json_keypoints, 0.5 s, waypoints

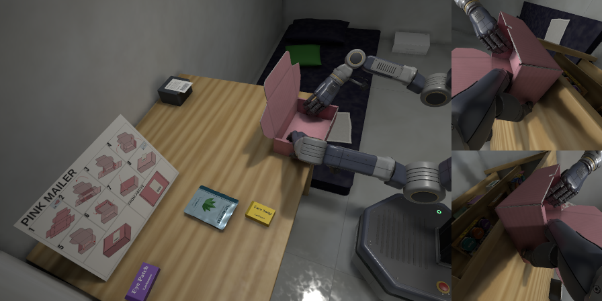R 580 -151 807, 61 -3 -80, 4 100 -1, 3, tips 16 50 123, 22 68 125, 5 68 123, -13 67 120, -28 69 110. L 597 107 809, 50 -5 -86, 11 99 0, 12, tips 15 -44 122, 20 -78 129, 3 -62 126, -12 -75 122, -28 -86 110. Base. Camera 473 751 1613, 34 -56 -76, -91 -38 -14
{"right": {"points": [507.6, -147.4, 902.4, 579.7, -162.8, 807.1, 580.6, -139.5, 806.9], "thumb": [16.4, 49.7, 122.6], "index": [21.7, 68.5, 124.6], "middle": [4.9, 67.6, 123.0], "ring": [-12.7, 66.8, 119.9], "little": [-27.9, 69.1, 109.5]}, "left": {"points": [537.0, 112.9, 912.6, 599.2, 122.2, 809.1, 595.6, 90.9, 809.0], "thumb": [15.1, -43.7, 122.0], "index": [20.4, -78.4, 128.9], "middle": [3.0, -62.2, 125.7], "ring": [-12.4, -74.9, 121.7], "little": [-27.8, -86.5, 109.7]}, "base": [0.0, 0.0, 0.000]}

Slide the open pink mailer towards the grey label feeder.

{"right": {"points": [514.4, -139.2, 897.9, 589.1, -146.4, 803.8, 588.0, -126.5, 803.5], "thumb": [18.7, 75.1, 108.4], "index": [20.7, 56.0, 121.5], "middle": [5.3, 55.9, 117.4], "ring": [-12.4, 62.1, 118.3], "little": [-27.0, 69.1, 109.5]}, "left": {"points": [524.4, 120.0, 912.7, 584.4, 128.3, 808.6, 584.0, 108.3, 808.7], "thumb": [19.1, -70.7, 107.0], "middle": [5.3, -45.1, 117.8], "ring": [-12.4, -74.3, 120.6], "little": [-27.6, -86.0, 110.1]}, "base": [0.1, 0.0, 0.000]}
